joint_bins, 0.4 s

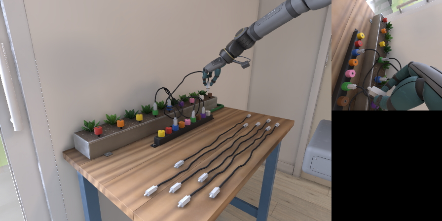R joints -46 21 -53 107 -113 -33 71, 562 39 212, 34 -27 -90, 63 78 1, 3, tips 16 29 104, 13 51 105, 6 38 52. Torso joints 546. Base. Camera 128 773 354, 65 -70 -30, -73 -68 -1

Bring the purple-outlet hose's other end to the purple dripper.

176 181 156 63 177 122 72 0 128 134 125 129 122 126 128 128 128 128 128 128 128
